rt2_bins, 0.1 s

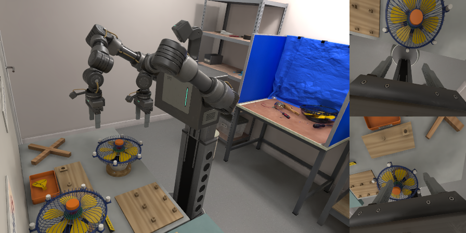R 526 -112 252, 0 0 -100, -13 -99 0, 80. L 330 -12 252, 0 0 -100, -12 -99 0, 80. Base. Camera 927 823 768, -63 -65 -42, -75 66 11

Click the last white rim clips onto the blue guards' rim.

1 128 128 128 128 128 128 70 128 128 128 128 128 128 70 128 128 128
